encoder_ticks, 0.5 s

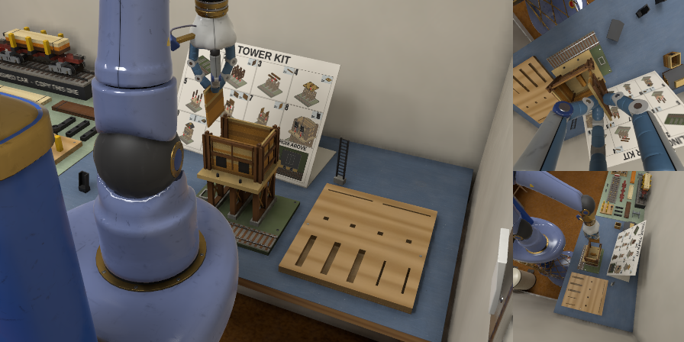R joints -12 8 1 117 2 49 -21, 442 96 289, 9 5 -100, 83 54 10, 5, tips 0 -8 147, 13 9 147, -7 3 146. Torso joints 572. Base. Camera -407 -372 733, 76 33 -56, 41 -91 1
1911,2141,2062,3378,2066,2610,1811,5,0,-8,147,13,9,147,-7,3,146,572,0,0,2048

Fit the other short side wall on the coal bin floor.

1915,2162,2061,3374,2075,2602,1807,0,0,-2,145,6,2,143,-2,1,143,572,0,0,2048
